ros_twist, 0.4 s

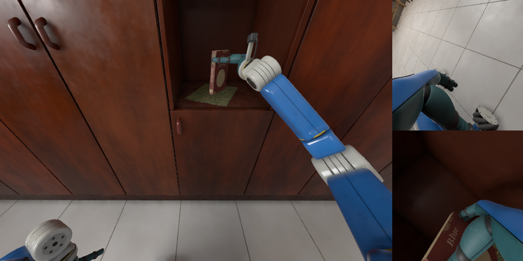R 745 -108 936, 66 75 2, 75 -66 -1, 96, tips 15 -19 119, 21 105 124, 4 105 126. L 224 346 362, 29 -30 -91, 93 -14 34, 96, tips 15 12 123, 21 -106 124, 4 -106 125. Base. Head 0 34. Camera 141 1 999, 82 0 -57, 0 -100 0

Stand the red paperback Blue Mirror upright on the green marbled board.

right_twist: {linear: {x: 0.094, y: 0.001, z: -0.053}, angular: {x: -0.01, y: -0.01, z: -0.13}}
right_gripper: {position: 0.094}
right_thumb: {thumb_x: 0.000, thumb_y: 0.000, thumb_z: 0.000}
right_index: {index_x: 0.000, index_y: 0.000, index_z: 0.000}
right_middle: {middle_x: 0.000, middle_y: 0.000, middle_z: 0.000}
left_twist: {linear: {x: 0.000, y: 0.000, z: 0.000}, angular: {x: 0.00, y: 0.00, z: 0.00}}
left_gripper: {position: 0.096}
left_thumb: {thumb_x: 0.000, thumb_y: 0.000, thumb_z: 0.000}
left_index: {index_x: 0.000, index_y: 0.000, index_z: 0.000}
left_middle: {middle_x: 0.000, middle_y: 0.000, middle_z: 0.000}
cmd_vel: {linear: {x: 0.000, y: 0.000}, angular: {z: 0.000}}
head: {pan: 0.00, tilt: 0.00}
